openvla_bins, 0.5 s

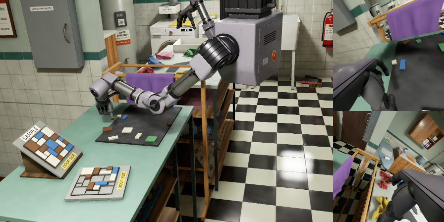R 121 -511 2164, 7 92 39, -80 -18 58, 96, tips 15 -12 123, 26 105 124, 5 106 125, -16 106 122, -40 102 103. L -280 36 1840, 28 89 35, 29 27 -92, 30, tips 15 -15 109, 24 -78 110, 5 -43 74, -11 -40 66, -27 -37 60. Base. Camera 783, -7 -92 -39

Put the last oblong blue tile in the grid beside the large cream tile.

128 128 128 128 128 128 255 128 128 128 128 128 128 128 128 128 128 128 128 128 128 128 150 115 174 142 177 179 82 128 128 128 128 128 128 128 128 128 128 128 128 128 128 128 128 128 128
